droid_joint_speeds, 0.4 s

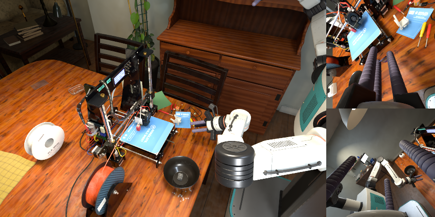R joints 152 68 65 105 14 -57 145, 492 -142 749, 19 98 -7, 98 -19 2, 116. L joints 99 42 55 134 -10 92 55, 572 115 150, 81 -2 -58, -31 -86 -40, 28. Torso joints 744. Camera 406 848 1003, 30 -65 -70, -91 -42 0

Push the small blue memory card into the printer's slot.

[0.00, 0.01, 0.00, 0.01, 0.00, 0.01, -0.01, 0.00, 0.25, 0.07, 0.35, -0.21, 0.67, -0.28, -0.32, 0.84, 0.005]
